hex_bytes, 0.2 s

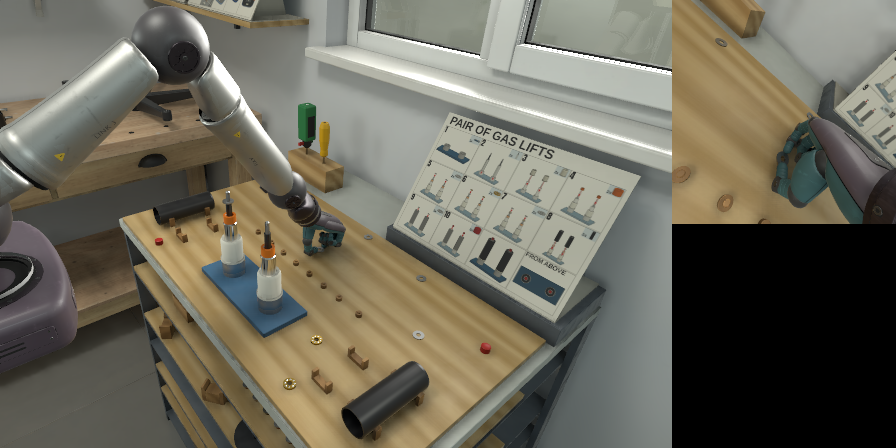R -8 619 887, -1 100 0, 71 1 70, 7, tips 17 31 106, 18 62 108, 7 44 64, -10 41 57, -21 41 52. Base. Camera 629, 2 52 85, 100 -5 0

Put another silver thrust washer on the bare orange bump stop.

7DA76B6DF800800800FFF7F77EC80C7F680A80D80080D7ED800800800800800800800800800
